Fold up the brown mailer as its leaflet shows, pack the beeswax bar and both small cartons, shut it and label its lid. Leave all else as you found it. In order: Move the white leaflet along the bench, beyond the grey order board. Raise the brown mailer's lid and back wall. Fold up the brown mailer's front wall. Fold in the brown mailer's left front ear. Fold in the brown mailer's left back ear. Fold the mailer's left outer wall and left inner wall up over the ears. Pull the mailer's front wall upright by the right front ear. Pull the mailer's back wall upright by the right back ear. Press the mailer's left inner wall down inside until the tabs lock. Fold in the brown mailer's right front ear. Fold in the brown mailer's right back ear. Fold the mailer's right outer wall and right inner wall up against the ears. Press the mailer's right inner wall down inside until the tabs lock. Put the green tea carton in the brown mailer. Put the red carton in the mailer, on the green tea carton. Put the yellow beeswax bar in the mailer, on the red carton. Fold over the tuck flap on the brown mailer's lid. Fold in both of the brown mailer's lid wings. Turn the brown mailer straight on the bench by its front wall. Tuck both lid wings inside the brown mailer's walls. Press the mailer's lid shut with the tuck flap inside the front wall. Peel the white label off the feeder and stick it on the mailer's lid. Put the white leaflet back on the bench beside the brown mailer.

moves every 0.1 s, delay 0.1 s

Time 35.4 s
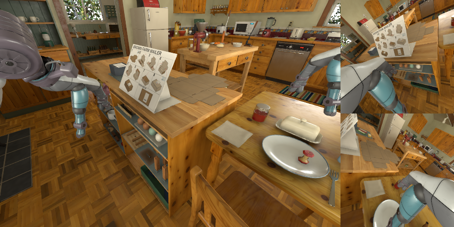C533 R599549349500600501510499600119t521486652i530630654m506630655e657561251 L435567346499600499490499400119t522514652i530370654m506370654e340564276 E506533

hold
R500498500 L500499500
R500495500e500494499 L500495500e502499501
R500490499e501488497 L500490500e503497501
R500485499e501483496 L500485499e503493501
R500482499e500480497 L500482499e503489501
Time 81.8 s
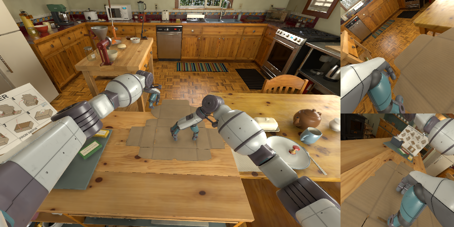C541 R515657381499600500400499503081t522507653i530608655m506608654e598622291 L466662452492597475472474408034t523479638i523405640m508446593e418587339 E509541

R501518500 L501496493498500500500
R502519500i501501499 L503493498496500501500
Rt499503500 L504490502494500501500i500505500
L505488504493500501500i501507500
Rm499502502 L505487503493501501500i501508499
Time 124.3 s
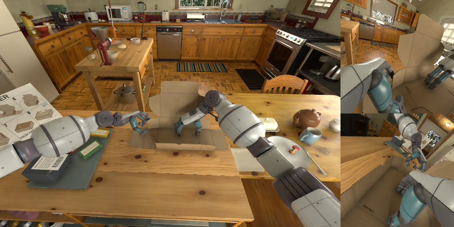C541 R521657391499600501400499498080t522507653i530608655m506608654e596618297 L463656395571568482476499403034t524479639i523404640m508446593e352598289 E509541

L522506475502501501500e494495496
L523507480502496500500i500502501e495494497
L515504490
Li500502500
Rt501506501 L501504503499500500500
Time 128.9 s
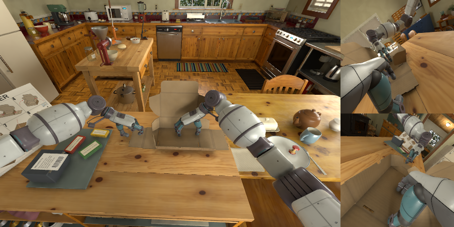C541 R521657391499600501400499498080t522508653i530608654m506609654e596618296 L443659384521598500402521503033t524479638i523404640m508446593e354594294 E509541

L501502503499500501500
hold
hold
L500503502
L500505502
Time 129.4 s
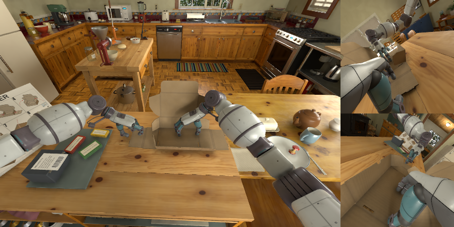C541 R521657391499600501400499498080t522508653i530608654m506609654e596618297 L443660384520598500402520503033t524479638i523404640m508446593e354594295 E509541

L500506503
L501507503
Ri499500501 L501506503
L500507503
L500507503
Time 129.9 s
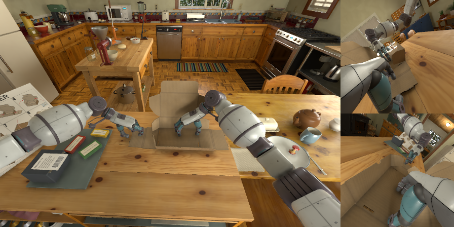C541 R521657391499600501400499498080t522508653i530608655m506609654e596618297 L443661384520598500402520503033t524479638i523404640m508446593e354595294 E509541

L500507502
Rm501499502 L500506503
L500502503
Ri500501499 Lt500501500
Rt501507501
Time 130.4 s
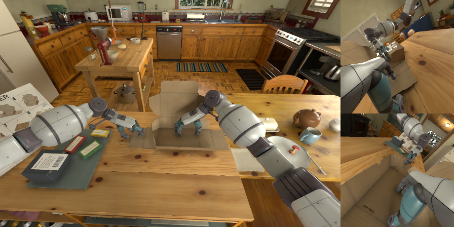C541 R521657391499600501400499498080t522508653i529608655m506608655e596618297 L443662385520598500402520503033t524478638i523404640m508446593e355595295 E509541

hold
Rm500500501
hold
Ri500499500 L501503502
L502503502
L504503503
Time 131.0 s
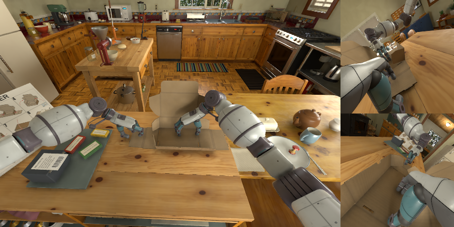C541 R521657391500600501400500498080t522508654i530609654m506608654e596618297 L443662384520598500402520503033t523479638i523404640m508446593e355595294 E509541

L505502503
L505502502
L505503502
L505503503
L505503503
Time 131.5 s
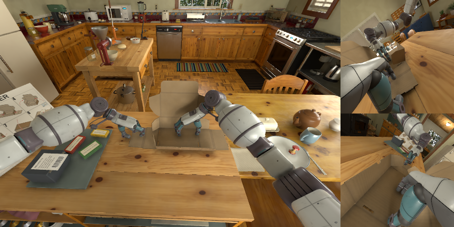C541 R521657391500600501400500498080t522508654i529608654m506608654e596618297 L445662384520598500402520503033t523479638i523404640m508446593e355596295 E509541

Rt501507500 L505503503
L506503502
L506503502
L506503502
L500503503
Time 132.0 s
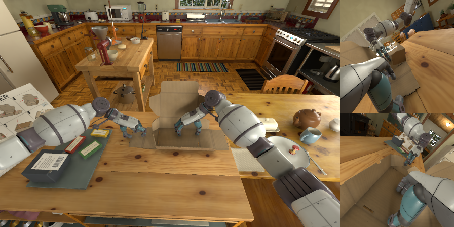C541 R521657391499600501400500498080t522507653i529608654m506608654e596618297 L447662384520598500402520503035t523480638i523404640m508446593e356596296 E509541

hold
Rt501508500 Lt500498500
Ri501501501m500501502
hold
hold
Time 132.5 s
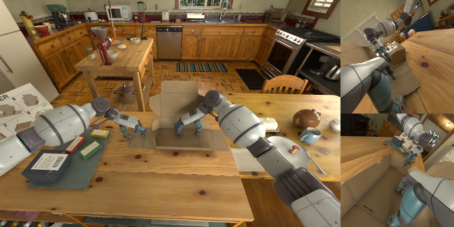C541 R521657391499600501400499498080t522507653i530608654m506608654e596618296 L447662384520598500402520503034t524480638i523404640m508446593e356596295 E509541

L503502503
Rt501507501 L504501504499500499500t499498499
Rm500500501 L502496504499500494500
Ri500500499m500500501 L500491504499500488500
L499490503500500485500
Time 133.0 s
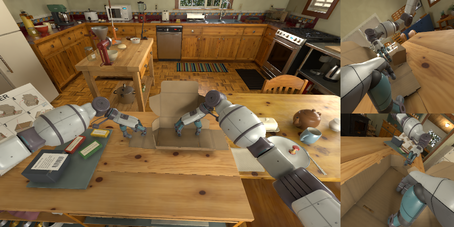C541 R521657391499600501400499499080t522508653i530608655m506608655e596618296 L447661385523597499403523503035t524481639i523404640m508446593e356597295 E509541

L499491503500500484500t498497499
L500491503499500484500t498497499
L500491504499500485500t498497499
L501495504499500490500
Lt498497499
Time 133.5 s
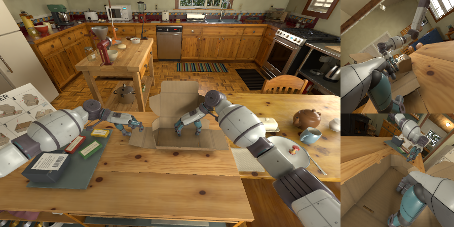C541 R521657391500600501400500498080t522507653i530608654m506608654e596618296 L447654385548588499412548503034t524479638i523404640m508446593e356602290 E509541

hold
Rt501508501
L503502503
L504496503499500496500t498498500
L506489503499500493500e500501500
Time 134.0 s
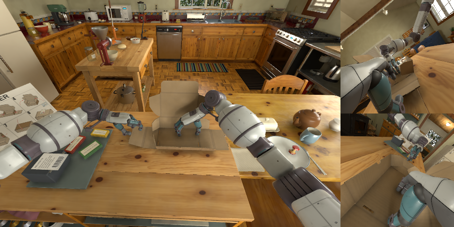C541 R521657391500600501400500498080t522508653i530608654m506608654e596618297 L447653385551586499414551502033t524479638i523404640m508446593e356603290 E509541

Rm500501502 L513480503e499497502
L520472503500501497500e499494504
L526469502e501494506
Rt501508500 L530471502e503495508
L534472502e505496510
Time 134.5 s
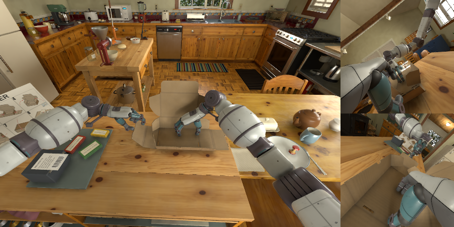C541 R521657391500600501400500498080t522508654i530608654m506608654e596618297 L454641384557582499418557502033t522479638i523404640m508446593e356601291 E509541

L537476502e507498511
L539481502e510501513
L541486502t501499501e513503514
L542491502e515505514
L543497501500500500500t502500501e517505515
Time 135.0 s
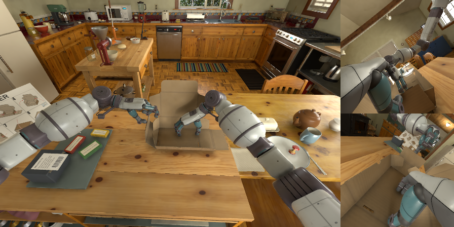C541 R521657391499600501400499498080t522508653i530608654m506609654e596618297 L473628384557582499418557503032t522478638i523404640m508446593e360600298 E509541

L544507501500500504500e518503518
L537512502500499507500
L503506503500499502500t501501500
L466497505500500495500
L445499505499500493500e476498475
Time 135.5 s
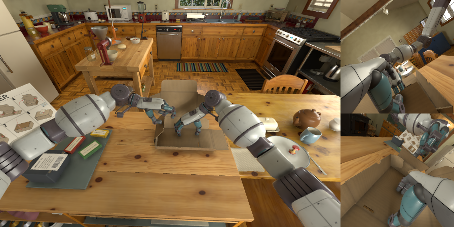C541 R521657390499600501400499498080t522508653i530608654m506609654e596618296 L490629383551586499414551503032t523478639i523404640m508446593e366600305 E509541

R500523499m500499502 L442505505t500501500e477495477
R501523499 L444511506e479493480
Rt501507500 L446515506500500501500e481492482
L447517506500500503500e483490485
L447518507500500506500
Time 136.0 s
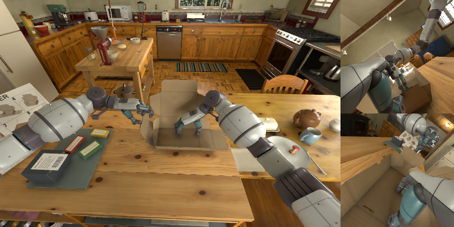C541 R521657390499600501400499498080t522508653i530608654m506608655e596618296 L461630384557582499418557502034t524479639i523404640m508446593e355598293 E509541

L450524509499500510500
L453529511499500514500
L456532513500500516500
L459530513500500517500e497487505
Rm501500501 L474520510500500511500e498490505
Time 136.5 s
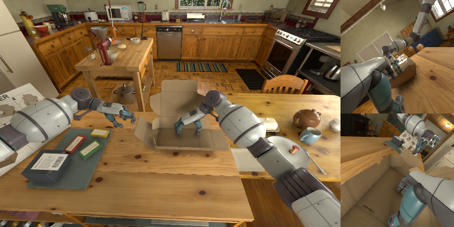C541 R521657391499600501400499498080t522507653i530608654m506608655e596618296 L435642387541591500409541502034t524479639i523404640m508446593e351593291 E509541

Rt501508501 L490508506500500505500
Rm500500501 L500504502
hold
Rt500508501
Lt500503503i500496505m500500504
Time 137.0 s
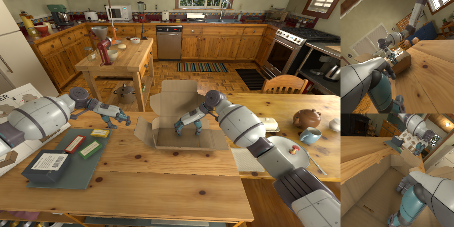C541 R521657391499600501400499498080t522508653i530608654m506608654e596618296 L428647389532595500405532502034t524479639i523404640m508446593e350590292 E509541

Lt501512511i501485513m499496524
Lt501523514i503474514m498470551
Lt497529509i505474507m498442552
Lt497522502i506486501m499431533
Lt500510499i504494499
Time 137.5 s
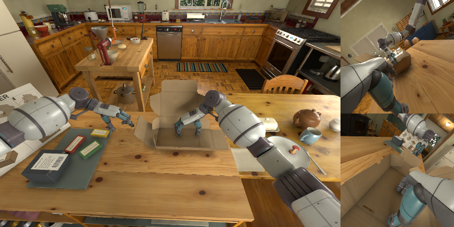C541 R521657391500600501400500499080t522508654i530608654m506608654e596618296 L428647389532595500405531503084t524502653i526377655m506419644e350590292 E509541

Rt501507500 Lt499504499i502497499m500477501
Lt499502500
hold
Li500499500
hold
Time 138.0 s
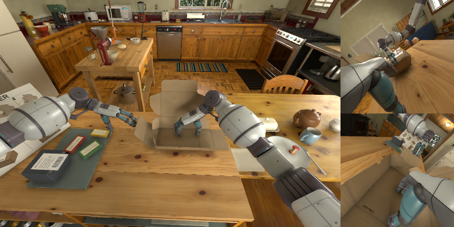C541 R521657391499600501400499498080t522508653i530608654m506608654e596618296 L428647389532595500405532503119t521514652i530371653m506370655e350590292 E509541

hold
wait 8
L505503502499500498500t500494501i500506501m500502500
L512502501499500495500t500490501i500510501m500505500
L523502501499500490500t500488501i500511501m500508500
L533500501499500486500t500489500i500510500m500510500
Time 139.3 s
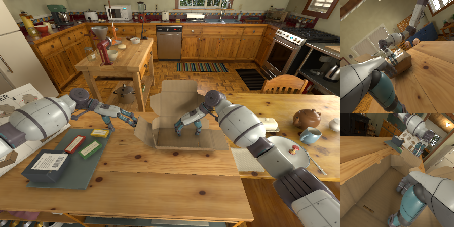C541 R521657391499600501400499498080t522508653i530608654m506608654e596618296 L430647389535594499406535502114t521508653i530376654m506372654e351591291 E509541

L538500501499500484500t500490500i500510500m500511500
L539500502500500484500t500490500i500511500m500511500e516523502
L538501502499500483500t500489500i500511500m500510500e517524502
L538500501499500484500t500489500i500511500m500510500e519525502
L538501501499500487500t500495500i500505500m500510500e519524502
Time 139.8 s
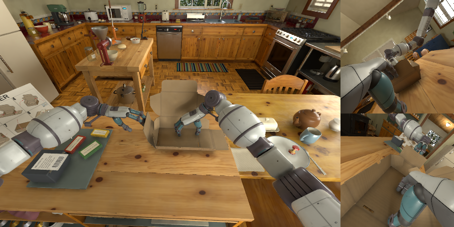C541 R521657391499600501400499498080t522508653i530608654m506608654e596618296 L450645388559581499419559502080t521492653i530393654m506389654e358603292 E509541

L537499502500500490500t500496500i500505500m500505500e518519503
L532501502500500493500t500497500m500505500e515516504
L527501502500500495500t500497500m500504500e512512503
Rm500500502 L521502502i500502500m500501500
L516501502499500500500t500492500i500505500m500503500
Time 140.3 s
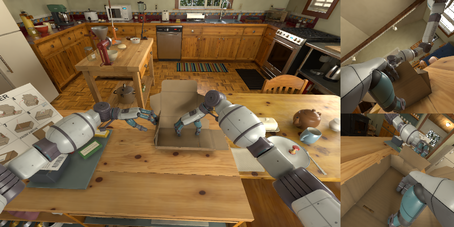C541 R521657391499600501400499498080t522508653i530608654m506608654e596618296 L467643388571570498430571502063t521484653i530402654m506399655e366612294 E509541

L513502502t501486499i500508499m500505499
L513502502500500501500t500501500i500497500m500501500
L512503502500500502500t500505500i500494500
L510504503500500503500i500491501
Rt501508501 L508504503500500504500i500493501
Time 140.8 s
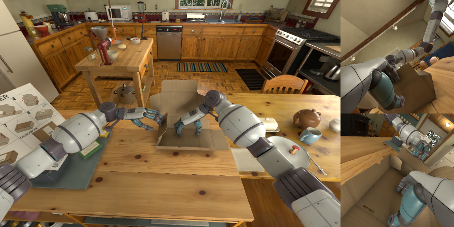C541 R521657391499600501400499498080t522508653i530608654m506608654e596618296 L475643387571570498430571502054t522479653i530406654m506403654e369613296 E509541

L507506502500500505500i500494501
L506505502500499505500
L506505503500499505500
L507504503500500506500i500499500
Rm501501502 L507505503500500506500
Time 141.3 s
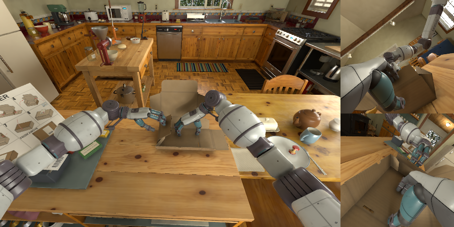C541 R521657391499600501400500498080t522508654i530608654m506608654e596618297 L478644387566576499425566502060t522481653i530399655m506402654e369611297 E509541

L506505503499500507500i500501500
L505504503499500507500i500502500m499499501e497488507
L504503503500500506500i500503500m499499501
Rt501507500 L503503503500500505500
Lm499498501
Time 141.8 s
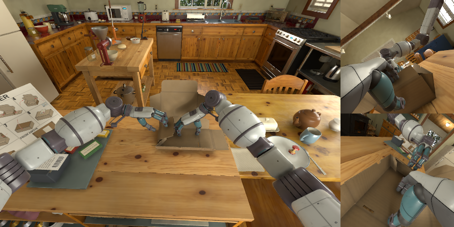C541 R521657391499600501400499499080t522508654i530608654m506608655e596618297 L480645387557582499418557502059t522482653i530401655m506404654e368607301 E509541

hold
Lm500497501
Rm500501501 Lm500497501
Lt500499501i500502500m500500501
L500505504499500501500t500499500i500501499
L498506505499499502500t500493499i500505499m500502499
